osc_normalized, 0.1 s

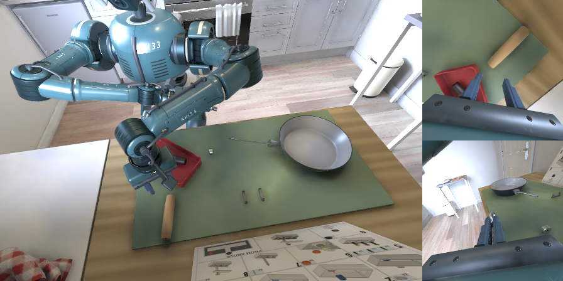R 241 250 924, -7 96 -27, 100 8 2, 5. L 538 164 907, 0 0 -100, 63 -78 0, 46. Base. Camera 758 354 1415, -60 -11 -79, -13 99 -4

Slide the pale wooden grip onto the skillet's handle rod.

[0.000, 0.000, 0.000, 0.000, 0.000, 0.000, 0.99, 0.095, 0.028, -0.015, -0.001, 0.005, -0.154, 0.16, 0.000, 0.000, 0.000]
